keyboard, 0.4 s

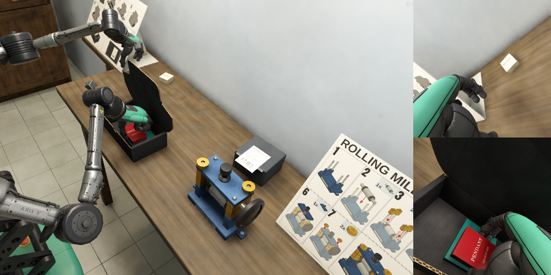R -187 703 740, -1 100 -1, 78 2 63, 48, tips 15 13 124, 23 76 126, 6 76 125, -10 43 56, -22 41 51. L -249 606 1038, -25 96 15, -55 -1 -84, 58, tips 15 -10 125, 24 -84 126, 6 -84 125, -10 -40 66, -22 -39 60. Base. Camera 1559, 5 69 72, 100 -7 0

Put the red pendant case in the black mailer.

R> r4 s1 z4 thumb -1 -22 3 index 1 12 1 middle -1 12 2
